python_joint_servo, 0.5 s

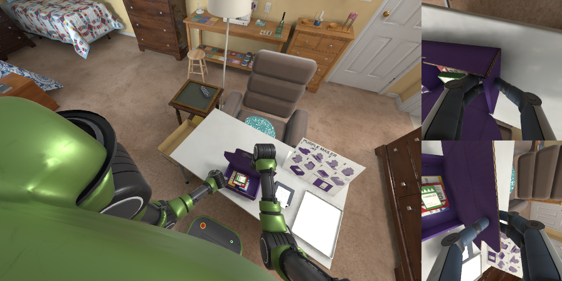R joints -25 8 96 0 -104 26, 560 -40 994, 64 -1 -77, 77 -1 64, 11, tips 0 -14 146, 12 17 146, -12 13 147. L joints -23 -8 76 -35 -59 -47, 440 107 777, 38 -32 -87, 14 95 -28, 4, tips 0 10 144, 12 -11 146, -12 -11 146. Torso joints 792. Base. Camera 95 31 1784, 49 24 -84, 44 -90 0
right.servo_j([-0.438, 0.139, 1.672, -0.002, -1.818, 0.454])
right.gripper.move(0.011)
right.move_thumb(0.000, -0.014, 0.146)
right.move_index(0.012, 0.017, 0.146)
right.move_middle(-0.012, 0.013, 0.147)
left.servo_j([-0.398, -0.143, 1.322, -0.610, -1.023, -0.823])
left.gripper.move(0.004)
left.move_thumb(0.000, 0.010, 0.144)
left.move_index(0.012, -0.011, 0.146)
left.move_middle(-0.012, -0.011, 0.146)
torso.move(0.792)
base.move(0.000, 0.000, 0.000)

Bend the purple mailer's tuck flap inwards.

right.servo_j([-0.514, -0.024, 1.675, -0.168, -1.373, 0.539])
right.gripper.move(0.000)
right.move_thumb(0.000, -0.005, 0.143)
right.move_index(0.012, 0.010, 0.145)
right.move_middle(-0.012, 0.005, 0.145)
left.servo_j([-0.397, -0.138, 1.309, -0.611, -1.017, -0.822])
left.gripper.move(0.000)
left.move_thumb(0.000, -0.010, 0.133)
left.move_index(0.012, 0.008, 0.137)
left.move_middle(-0.012, 0.006, 0.138)
